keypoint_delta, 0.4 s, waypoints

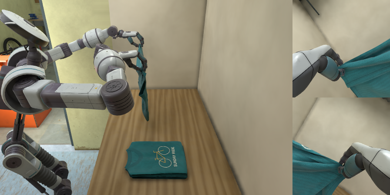R -37 495 1260, 56 83 8, 82 -56 11, 2, tips 23 52 151, 29 75 155, 6 73 154. L -61 520 1847, 55 83 0, -83 55 -1, 2, tips 24 -52 151, 31 -74 155, 6 -73 154. Base. Camera 994, -1 48 88, 100 1 0

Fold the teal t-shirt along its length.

R496471500512493501504497501t502522491i500478492m501492497 L492470501510493499502497499t500479491i499520492m501510496 B500500500
